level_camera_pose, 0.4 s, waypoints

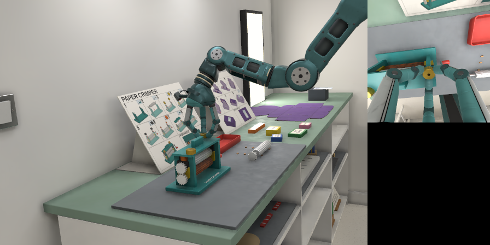R 43 280 1223, 1 100 1, 91 -1 41, 23, tips 0 -20 151, 17 10 151, -17 10 151. Base. Camera 1277, -1 19 98, 100 7 0
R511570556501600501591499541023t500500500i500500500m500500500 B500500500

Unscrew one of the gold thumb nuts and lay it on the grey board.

R511570556500600500524500597008t500507497i489494495m511494495
